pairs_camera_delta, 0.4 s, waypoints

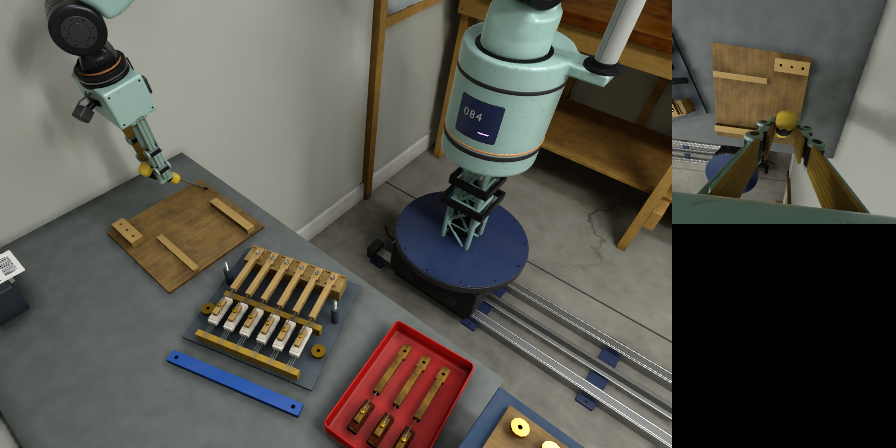R -395 -123 1016, 9 61 78, -74 -49 46, 31. Base. Camera 785, 1 -70 -72

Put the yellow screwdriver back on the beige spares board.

position x=-19 y=+45 z=+18 rotation rx=-3.7 ry=-2.1 rz=+2.1 grip=-5 | base forward=+0 left=+0 turn_left=+0.0
